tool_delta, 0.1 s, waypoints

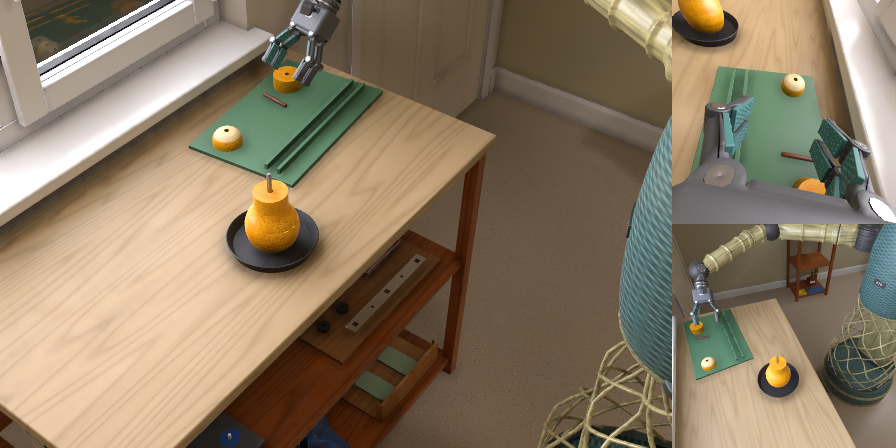R -101 1070 1657, -51 69 -51, -71 1 71, 84. Camera 1195, 0 67 74, 100 0 0

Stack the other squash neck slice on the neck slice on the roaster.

R479521488499499500500
